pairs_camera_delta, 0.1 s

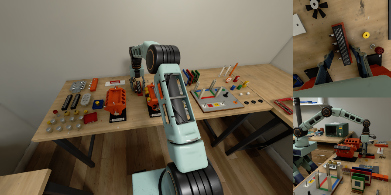R -67 -73 861, 0 71 70, 99 -10 10, 70. Base. Camera 1392, 0 -70 -71

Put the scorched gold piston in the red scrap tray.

position x=+0 y=-23 z=-24 rotation rx=+0.1 ry=+0.3 rz=-0.3 grip=-7 | base forward=+0 left=+0 turn_left=+0.0
